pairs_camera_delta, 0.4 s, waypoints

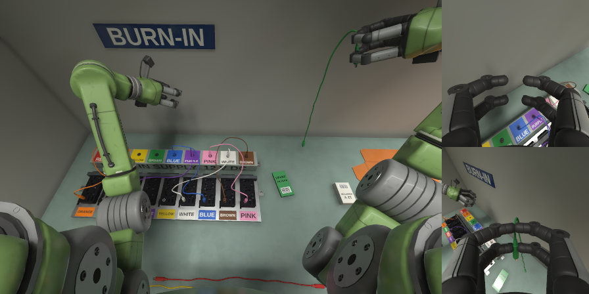R 297 -231 400, -60 -23 77, 72 -57 39, 0, tips 18 -6 130, 18 6 130, -18 10 129, -18 -10 129. L -169 -182 612, 42 -16 89, 83 45 -31, 21, tips 19 18 131, 18 -19 130, -18 -19 130, -18 19 131. Base. Camera 712, 0 -57 -82

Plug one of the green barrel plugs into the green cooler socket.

R: position x=+0 y=+0 z=+1 grip=+1 thumb thumb_x=+0 thumb_y=+17 thumb_z=-13 index index_x=+0 index_y=-26 index_z=-22 middle middle_x=+0 middle_y=-25 middle_z=-19 ring ring_x=+0 ring_y=+25 ring_z=-19 | L: position x=+0 y=+0 z=+0 grip=-1 thumb thumb_x=+0 thumb_y=+0 thumb_z=+0 index index_x=+0 index_y=+1 index_z=+0 middle middle_x=+0 middle_y=-1 middle_z=+0 ring ring_x=+0 ring_y=+0 ring_z=+0 | base forward=+0 left=+0 turn_left=+0.0
